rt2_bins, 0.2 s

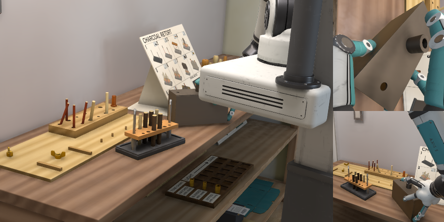R 492 -323 84, 35 64 -68, 87 -49 -1, 70, tips 0 -46 146, 89 -29 145, 23 35 146, -24 35 145, -89 -29 145. Base. Camera -531 1188 580, 60 -75 -29, -77 -64 6

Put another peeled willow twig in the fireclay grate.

0 128 128 125 128 128 128 166 128 128 128 128 128 128 129 128 128 127 128 128 128 128 128 128 128 128
